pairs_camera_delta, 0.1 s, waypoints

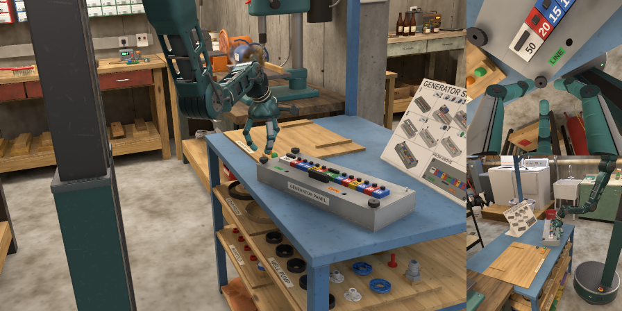R 94 -27 1410, 1 96 29, -69 22 -69, 39, tips 0 -28 153, 24 14 153, -24 14 152. Base. Camera 576, -6 -94 -34

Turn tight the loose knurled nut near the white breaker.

position x=-3 y=+9 z=+7 rotation rx=-1.3 ry=-5.4 rz=-1.3 grip=-1 index index_x=+0 index_y=+0 index_z=-1 middle middle_x=+0 middle_y=+0 middle_z=+0 | base forward=+0 left=+0 turn_left=+0.0
